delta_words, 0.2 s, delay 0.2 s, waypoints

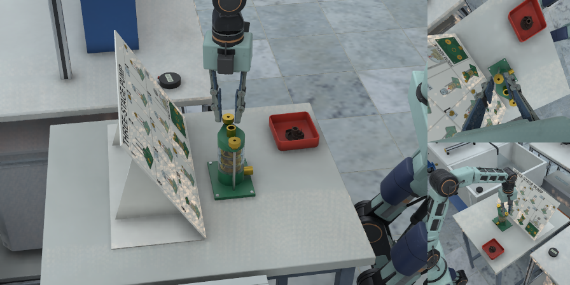R 27 900 1243, 1 100 0, 99 -1 -13, 29. Base. Camera 1059, 0 62 78, 100 0 0

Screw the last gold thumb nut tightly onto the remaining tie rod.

R up 20 near 10 ccw 14 open 3
